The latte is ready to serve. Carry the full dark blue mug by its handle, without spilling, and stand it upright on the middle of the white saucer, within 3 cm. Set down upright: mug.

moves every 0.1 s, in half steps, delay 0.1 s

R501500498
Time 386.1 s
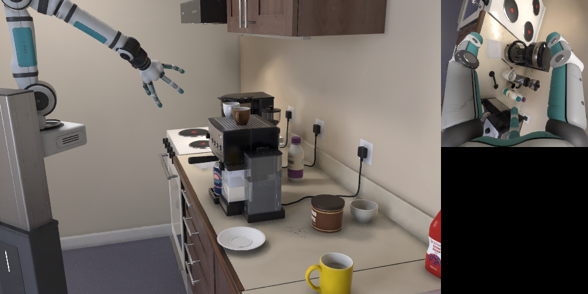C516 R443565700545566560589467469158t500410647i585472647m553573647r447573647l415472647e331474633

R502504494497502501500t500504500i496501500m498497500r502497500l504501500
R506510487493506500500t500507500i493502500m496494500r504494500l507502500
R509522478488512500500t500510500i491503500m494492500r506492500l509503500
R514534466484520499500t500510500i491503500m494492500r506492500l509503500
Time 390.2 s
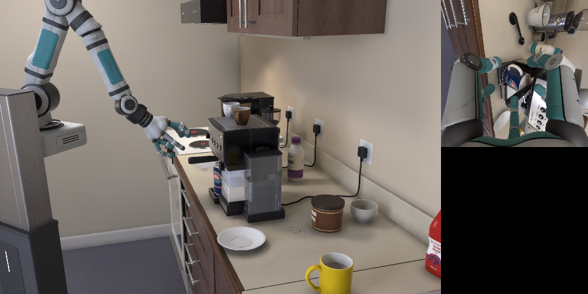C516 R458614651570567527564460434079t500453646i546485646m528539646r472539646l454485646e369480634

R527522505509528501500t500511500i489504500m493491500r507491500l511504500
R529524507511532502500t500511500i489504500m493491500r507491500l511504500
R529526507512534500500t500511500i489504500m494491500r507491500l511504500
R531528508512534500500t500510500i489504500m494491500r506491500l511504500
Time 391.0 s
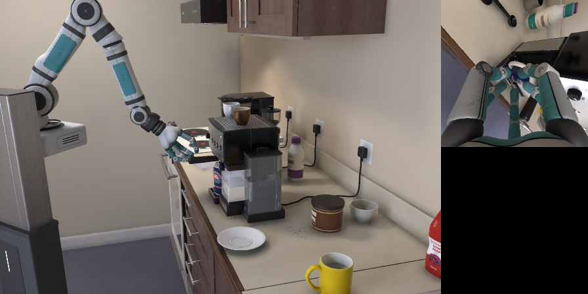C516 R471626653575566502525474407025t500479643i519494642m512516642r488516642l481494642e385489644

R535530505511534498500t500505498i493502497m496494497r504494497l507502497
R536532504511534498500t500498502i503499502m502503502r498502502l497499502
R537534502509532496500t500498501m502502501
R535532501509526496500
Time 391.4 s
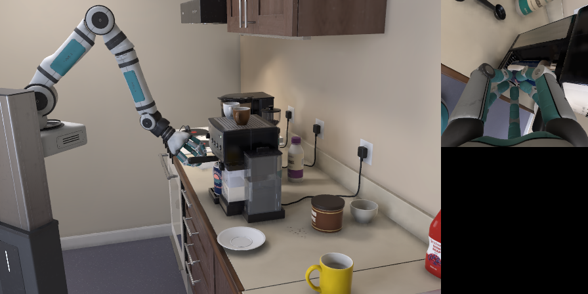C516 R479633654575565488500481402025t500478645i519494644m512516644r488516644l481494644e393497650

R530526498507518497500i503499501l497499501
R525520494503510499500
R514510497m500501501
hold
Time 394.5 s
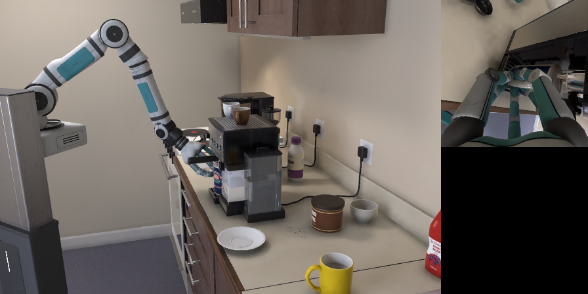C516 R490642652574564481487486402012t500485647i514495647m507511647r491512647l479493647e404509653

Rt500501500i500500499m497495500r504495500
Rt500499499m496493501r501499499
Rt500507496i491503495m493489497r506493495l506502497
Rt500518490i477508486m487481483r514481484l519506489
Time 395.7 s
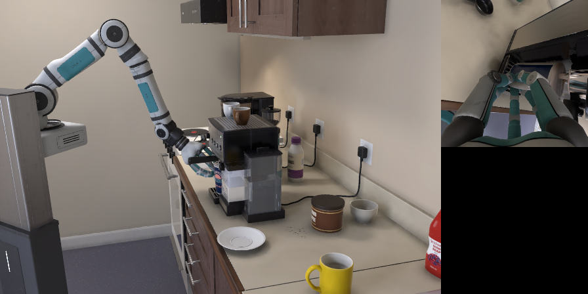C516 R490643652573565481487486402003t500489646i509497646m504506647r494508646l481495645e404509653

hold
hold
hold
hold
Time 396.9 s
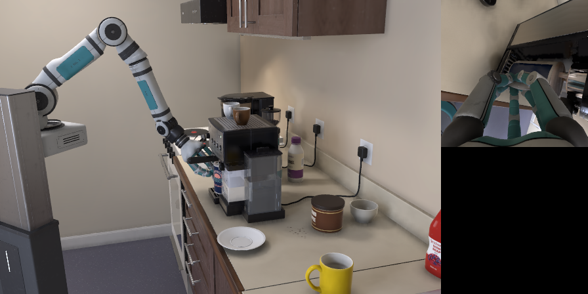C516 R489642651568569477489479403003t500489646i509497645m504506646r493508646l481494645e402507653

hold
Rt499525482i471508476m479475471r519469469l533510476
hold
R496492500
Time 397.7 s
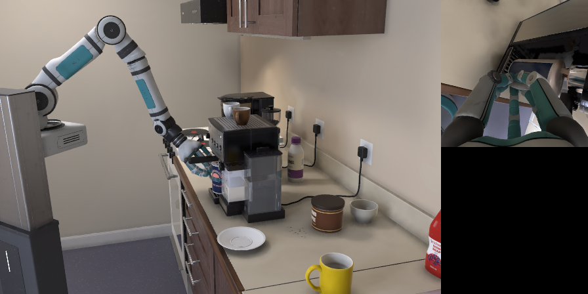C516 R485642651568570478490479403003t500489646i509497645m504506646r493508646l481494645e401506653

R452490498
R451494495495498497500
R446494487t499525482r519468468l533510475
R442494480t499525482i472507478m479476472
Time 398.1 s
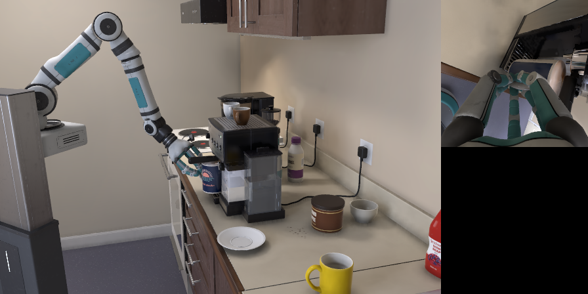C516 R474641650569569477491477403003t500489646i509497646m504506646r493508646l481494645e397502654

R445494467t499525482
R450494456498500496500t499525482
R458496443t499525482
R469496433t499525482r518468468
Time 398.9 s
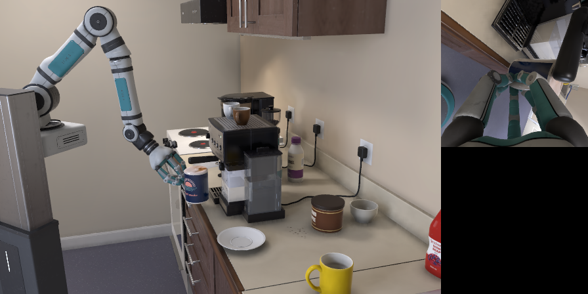C516 R461641625569569478491478403003t500489646i509497646m503506646r493508646l481494645e396498640

R516482411t498525482r518467468
R521482414495498497500t498525482
R528484416t498525482i474506480m479477473
R532488416498498496500t498525482
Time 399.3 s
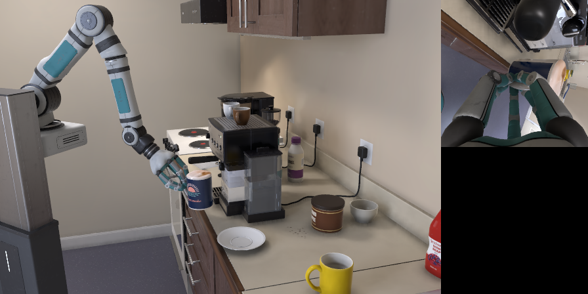C516 R466638606570568478492477403003t500489646i509497646m503506646r493508646l481494645e395497626

R537492419498496496500t498525482r518467467
R540494421t498525482
R544494424498496496500t498525482
R548494424498496496500t498525482i474506481
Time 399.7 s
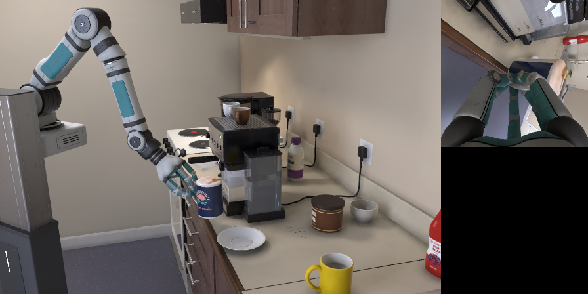C516 R475638588570568480494477403003t500489646i509497646m503506646r493508646l481494645e395500615

R546494427497496498500t498525482m479477474
R547494433497494498500t498525482
R544500438t498525482i475506481
R541508443498496496500t498525482
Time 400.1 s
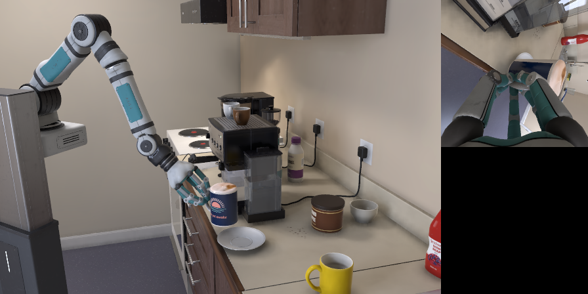C516 R486638573570569482498477403003t500489646i509497646m503506646r493508646l481494645e397505606

R536510451498496496500t498525482
R531506458496496495500t498525482m480478474
R524500470t498525482l533512474
R516498479498498496500t498525482
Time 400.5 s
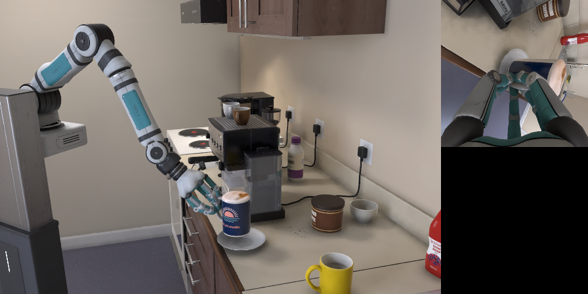C516 R494642562571568484501477403003t500489646i509497646m503506646r493508646l481493645e400512600

R506496490t498525483i475505482
R500492496t498525483m480478475
Rt498525482r518466466
Rt498525482i476505482
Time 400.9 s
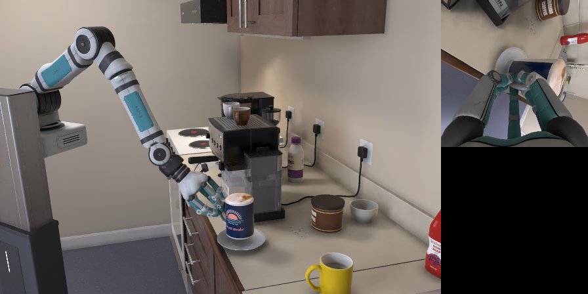C516 R496642560571568485501477403003t500489646i509497646m504506646r493508646l481494645e401514598

Rt498525482
Rt498525482
R499494502t497525482
R500494504t497525482
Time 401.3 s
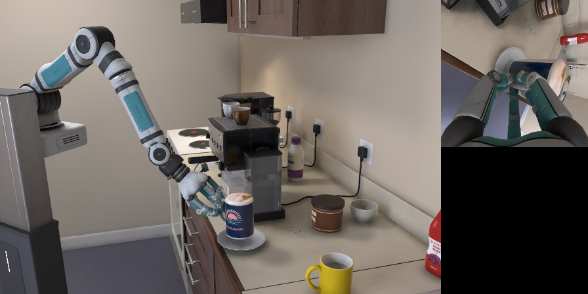C516 R496642560571568485501477403003t500489646i509497646m504506646r493508646l481494645e401514598

Rt497525482i476504483m480479476
R499492502t497525482
Rt497525482
Rt497525482i477504483
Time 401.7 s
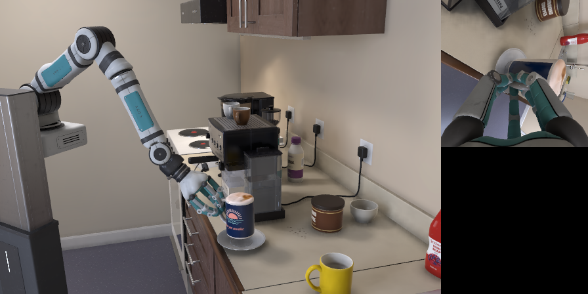C516 R496642561571568485501477403003t500489646i509497646m504506646r493508646l481494645e401514599

R498498499499500497500t497525482l533513474
R500508496501500498500t497525482
R500516493501500498500t497525482
R499518494501500498500t497525482i477504484r517466466
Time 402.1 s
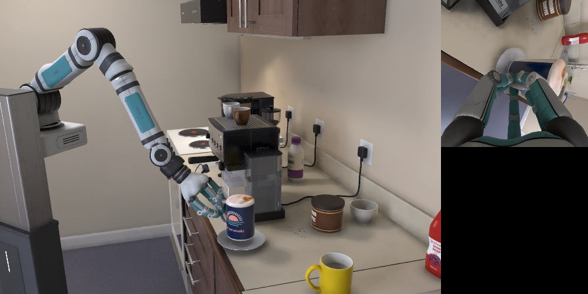C516 R496644560571569486501478402003t500489646i509497646m504506646r493508646l481494645e401515598

R499514497501500498500t497525482
R500506500t497525482m480479477
R499504502t497525482r517465465
R497502501t497525482m480480477
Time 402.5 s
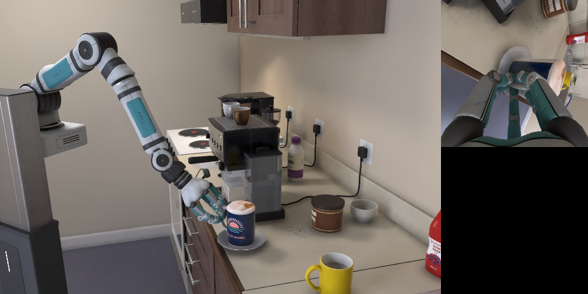C516 R497648560570570487501480402003t500489646i509497646m504506646r493508646l481494645e403519596

R497500501t497525482
Rt497525482i478503484
Rt497525482i478503485
Rt497525482
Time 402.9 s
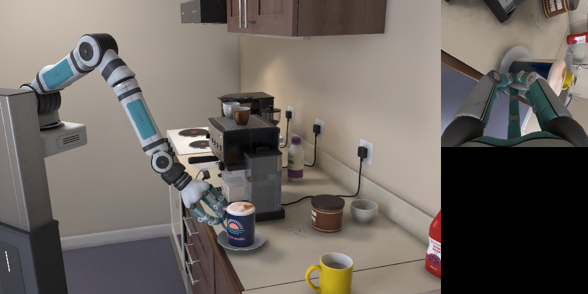C516 R497649559570570487501480402003t500489646i509497646m504506646r493508646l481494645e403520596

Rt497525482
Rt497525482
Rt497525482m480481478
R497496501t497525482
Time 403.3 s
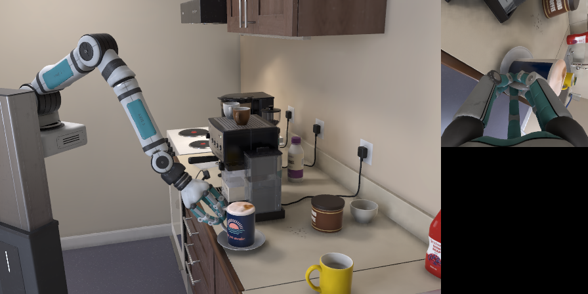C516 R497649560570570487501480402003t500489646i509497646m504506646r493508646l481494645e403520596

Rt497525482i479503485
Rt497525482
Rt497525482i479503486
Rt496525482
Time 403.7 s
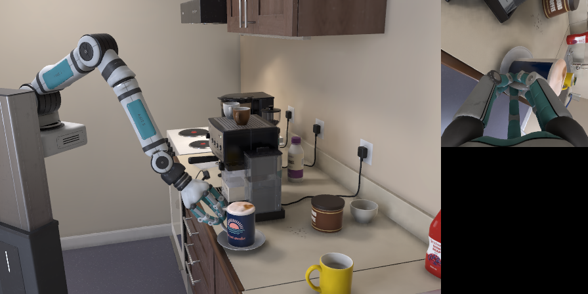C516 R497649560570570487501480402003t500489646i509497646m504506646r493508646l481494645e403520596

Rt496525482
R497496501t496525482l533513473
R497500501500500500500t497519487i484502490m486485485r517473474l527511481
Rt499507496i494501497m494495495r505489493l510504495
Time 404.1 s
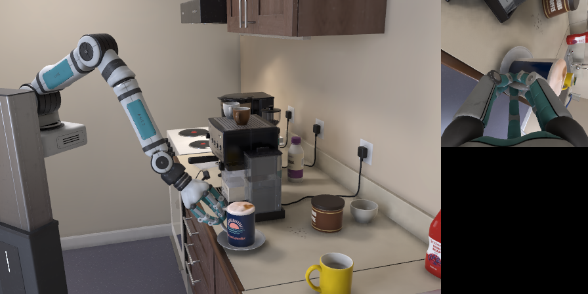C516 R497649559570570487502480402003t500489646i509497646m504506646r494508646l481494645e403520596

R497500501t500499500i501500500m500501500r499500500l499500500
Rr499500500
Ri500500499m500500499l498499500
Rt500500499i500500499m500500499r500499499l498499500
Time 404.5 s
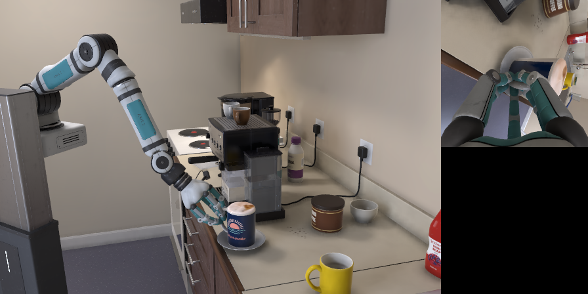C516 R496649559570570487501480402008t500487647i511496647m505509647r492510647l480494645e403520596

Rt500498499i502499499m501501499r499501499l496498500
Rt500493499i508497499m505506499r496506499l493497501
Rt500488499i513496499m510513498r494508499l489496501
Rt500490500i511496500m509511500r495509500
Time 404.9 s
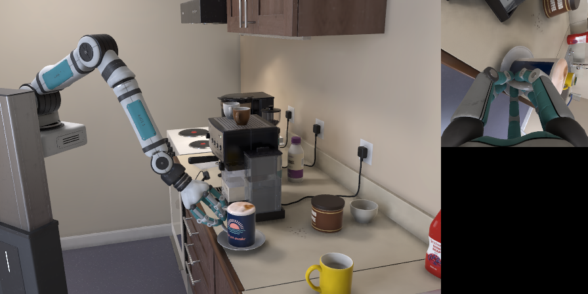C516 R496649559570570487501480402020t500480646i517494645m509513646r489514646l474491646e403520596

Rt500495501i507498501m506507501l494498501
Rm502502501l498500500
Rl501500501
hold
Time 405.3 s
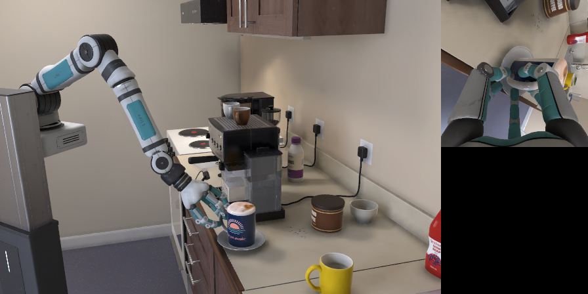C516 R496649559570570487501480402034t500475647i524492646m515520646r486520647l469490646e403520596

R499498502503500499500l502501500
Rl503501500
R498498499506500499500l503501500
R498496499508500495500l503501500
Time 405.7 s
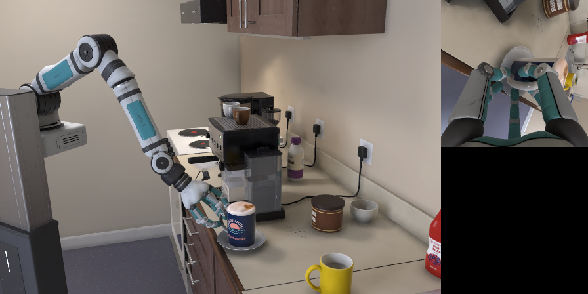C516 R496649559571570488501482402034t500475647i524492646m515520646r486520647l471491647e403521595

R497496501509500494500l503501500
R497498501507500497500l503501500
R497496501506500499500l503501500
R489488502
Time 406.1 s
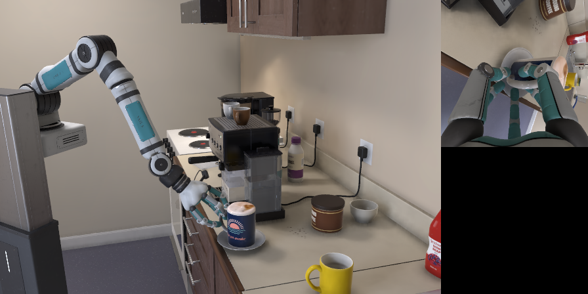C516 R496649559572568492501487401034t500475647i524492646m515520646r486520647l474492647e403521594

R478478505t500498500i502499500m501502500r498502500l499500500
R471470505t500494500i505498500m503505500r496504500l496499500
R463464505t500491500i508497500m505507500r495507500l492497500
R456450505t500490500i510497500m506509500r494509500l490497500
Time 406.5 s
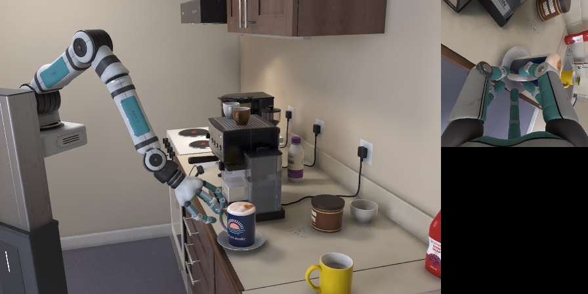C516 R491643560573568492501488401043t500470647i528491646m517524646r483524647l472491647e398514595

R449434506t500489500i511497500m507509500r493510500l489496500
R448426507t500489500i511497500m507510500r493510500l489496500
R452430508t500489500i512496500m507510500r493510500l488496500
R462446504t500491500m506508500r494507500l491497500
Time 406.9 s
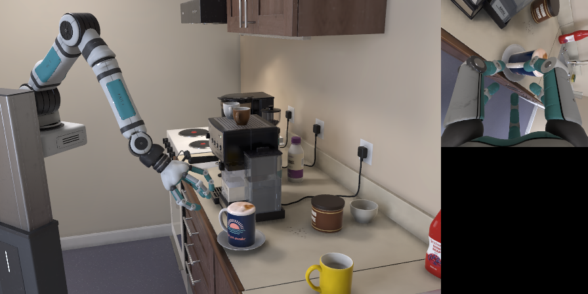C516 R480628561573568492501488401071t500456647i541487646m525535646r475535647l459487647e388501598

R472464503t500495500
R485482505i503499500
hold
R499498502
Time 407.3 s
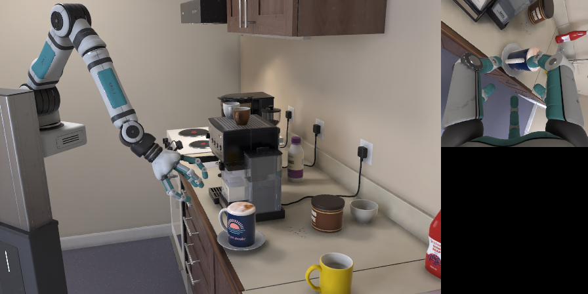C516 R476624561573568492501488401081t500451647i546485646m529540646r471539647l454485647e384497600

hold
hold
hold
hold
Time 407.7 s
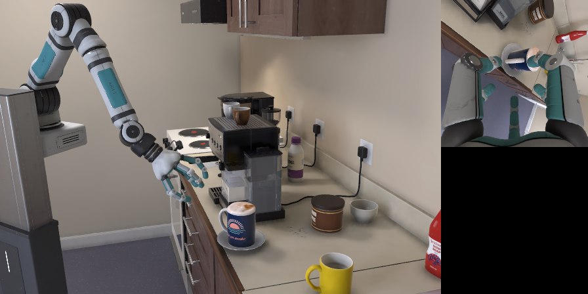C516 R476624561573568492501488401082t500451647i547485646m529540646r471539647l454485647e384497600

hold
hold
hold
hold
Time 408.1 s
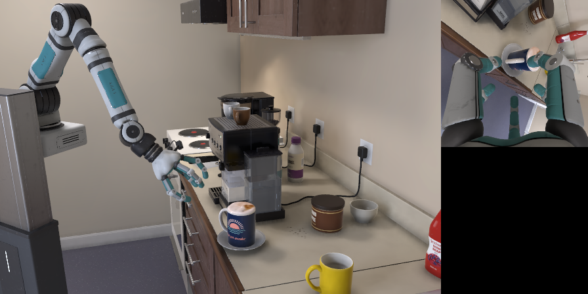C516 R476624561573568492501488401082t500451647i547485646m529540646r471539647l454485647e384497600

hold
hold
hold
hold
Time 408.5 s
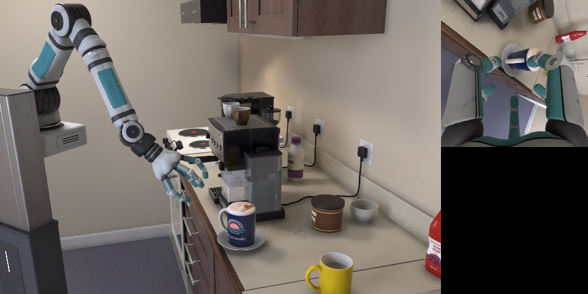C516 R476624561573568492501488401082t500451647i547485646m529540646r471539647l454485647e384497600

hold
hold
hold
hold
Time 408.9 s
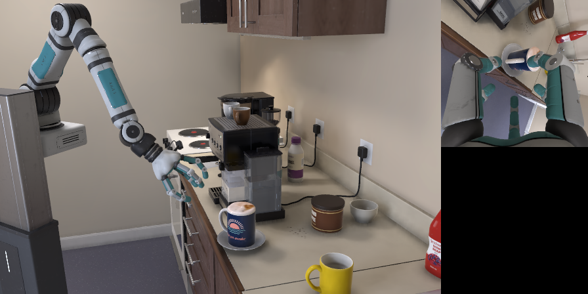C516 R476624561573568492501488401082t500451647i547485646m529540646r471539647l454485647e384497600

done
